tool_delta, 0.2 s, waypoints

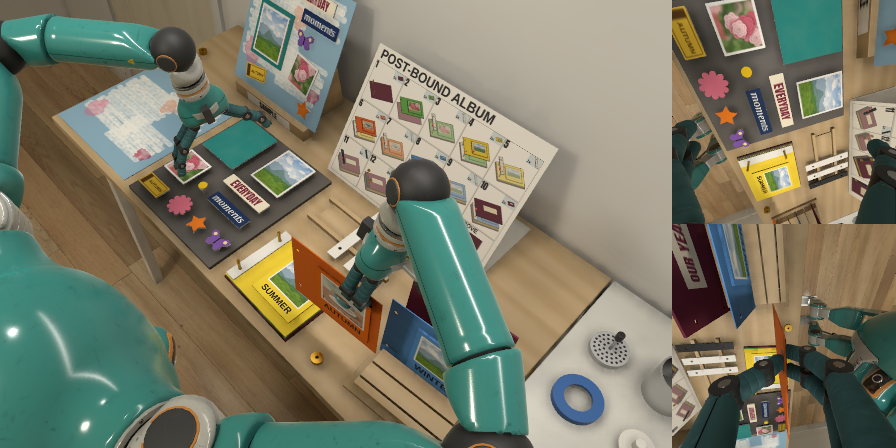R 45 728 443, -23 97 0, -66 -15 -74, 0, tips 0 -7 144, 12 6 146, -12 6 146. L -211 791 805, 20 98 5, 86 -20 46, 126, tips 0 94 133, 12 -93 134, -12 -93 134. Base. Camera 963, 0 79 62, 100 -1 0

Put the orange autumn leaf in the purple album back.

R464486506476484522501t500527481i500477486m500477487 L426510487489496514500t500500500i500500500m500500500 B500500500
